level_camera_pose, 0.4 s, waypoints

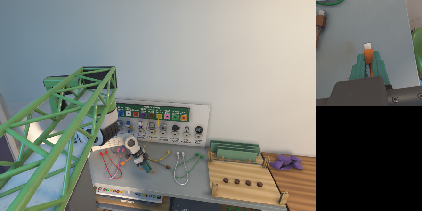R -61 867 935, 48 87 -10, -16 -2 -99, 15. Base. Camera 930, 0 42 91, 100 0 0
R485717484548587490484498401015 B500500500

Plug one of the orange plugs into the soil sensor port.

R498706486542591504514498401000
